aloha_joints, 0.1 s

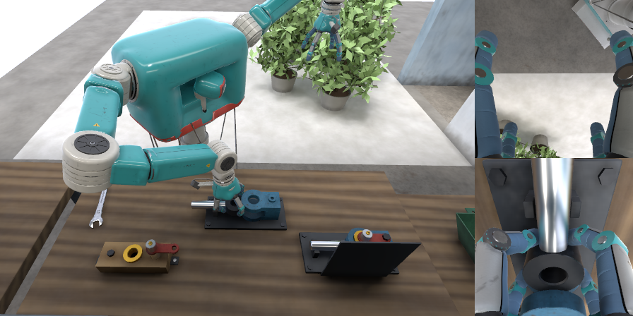R joints 83 53 -93 115 81 -64 -9, 406 -166 47, 7 7 -99, 0 100 7, 53, tips 0 -24 122, 22 0 123, 0 43 123, -43 0 123. L joints 143 100 -114 121 -57 99 -46, 309 372 349, 0 0 -100, 0 -100 0, 126, tips 0 73 123, 73 0 123, 0 -73 123, -73 0 123. Torso joints 460. Base. Camera 758 -487 727, -50 50 -70, 70 72 1
[2.500, 1.744, -1.995, 2.113, -0.990, 1.719, -0.801, 1.00, 0.000, 0.073, 0.123, 0.073, 0.000, 0.123, 0.000, -0.073, 0.123, -0.073, 0.000, 0.123, 1.455, 0.927, -1.618, 2.012, 1.409, -1.124, -0.159, 0.42, 0.000, -0.024, 0.122, 0.022, 0.000, 0.123, 0.000, 0.043, 0.123, -0.043, 0.000, 0.123, 0.460, 0.000, 0.000, 0.000]

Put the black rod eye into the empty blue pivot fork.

[2.501, 1.745, -1.995, 2.114, -0.990, 1.720, -0.799, 1.00, 0.000, 0.073, 0.123, 0.073, 0.000, 0.123, 0.000, -0.073, 0.123, -0.073, 0.000, 0.123, 1.460, 0.931, -1.615, 2.014, 1.421, -1.132, -0.164, 0.44, 0.000, -0.025, 0.122, 0.024, 0.000, 0.123, 0.000, 0.045, 0.123, -0.045, 0.000, 0.123, 0.460, 0.000, 0.000, 0.000]
